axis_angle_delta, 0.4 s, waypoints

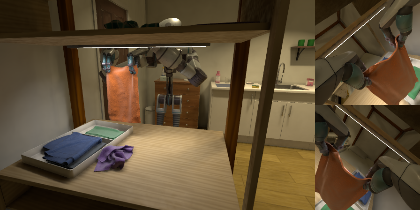R 741 -272 1287, 21 -1 -98, 97 10 21, 0, tips 23 50 154, 30 67 156, 8 60 154. L 758 -82 1283, 21 -2 -98, -89 40 -20, 0, tips 21 -48 154, 28 -66 155, 7 -62 155. Base. Camera 1846 365 1383, -93 -25 -27, -25 97 0

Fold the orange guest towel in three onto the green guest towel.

right position: -0.9 -6.2 -0.5; rotation: -0.24 0.78 -0.58 0.9; thumb: 0.2 3.5 -1.6; index: -0.2 -2.4 -1.1; middle: -0.1 -1.1 -0.6
left position: -0.7 -6.0 -0.3; rotation: -0.27 0.96 0.08 0.8; thumb: 0.5 -3.6 -1.6; index: 0.1 2.3 -1.1; middle: -0.1 1.3 -0.7
